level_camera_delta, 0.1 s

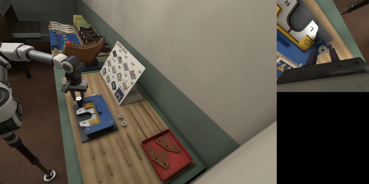R -266 561 539, 0 100 0, -100 0 -4, 36. Base. Camera 649, 10 65 76, 99 -15 0

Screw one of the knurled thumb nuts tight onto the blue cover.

R500500500500439500500 B500500500
